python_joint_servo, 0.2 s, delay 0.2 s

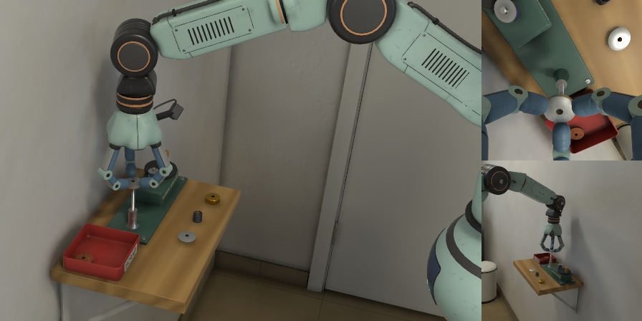R joints -20 45 60 -3 68 -102, 588 219 95, 0 0 -100, -54 84 0, 25, tips 0 -23 132, 17 10 133, -17 9 133. Torso joints 262. Camera 141 1182 780, 22 -83 -51, -95 -31 9
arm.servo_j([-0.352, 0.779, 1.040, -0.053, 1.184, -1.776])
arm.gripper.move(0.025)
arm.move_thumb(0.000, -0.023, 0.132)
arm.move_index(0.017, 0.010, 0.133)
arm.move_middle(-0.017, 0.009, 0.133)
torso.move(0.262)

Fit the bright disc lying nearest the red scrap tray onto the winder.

arm.servo_j([-0.351, 0.807, 1.069, -0.054, 1.127, -1.774])
arm.gripper.move(0.010)
arm.move_thumb(0.000, -0.015, 0.128)
arm.move_index(0.006, 0.003, 0.125)
arm.move_middle(-0.006, 0.003, 0.126)
